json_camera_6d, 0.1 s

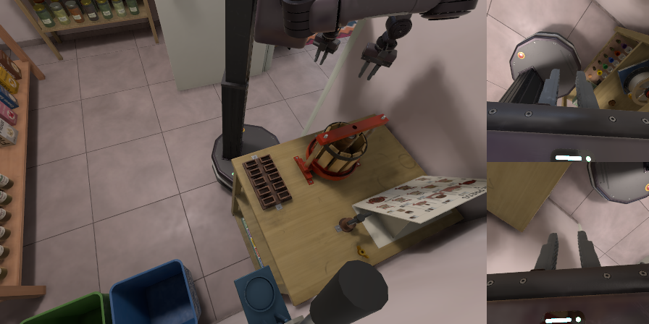R 514 -365 946, -7 49 87, -92 -37 14, 27. L 383 -514 1138, -7 48 87, 78 57 -26, 22. Base. Camera 1618, 6 -48 -87
{"right": {"position": [0.514, -0.365, 0.946], "rotation": [-0.389, 0.789, -0.475, -0.919, -0.370, 0.137], "gripper": 0.027}, "left": {"position": [0.383, -0.514, 1.138], "rotation": [0.619, -0.666, 0.416, 0.782, 0.568, -0.256], "gripper": 0.022}, "base": [0.000, 0.000, 0.000]}

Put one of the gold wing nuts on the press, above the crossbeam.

{"right": {"position": [0.517, -0.330, 0.955], "rotation": [-0.387, 0.776, -0.498, -0.918, -0.372, 0.133], "gripper": 0.045}, "left": {"position": [0.384, -0.514, 1.138], "rotation": [0.619, -0.666, 0.417, 0.783, 0.568, -0.255], "gripper": 0.022}, "base": [0.000, 0.000, 0.000]}
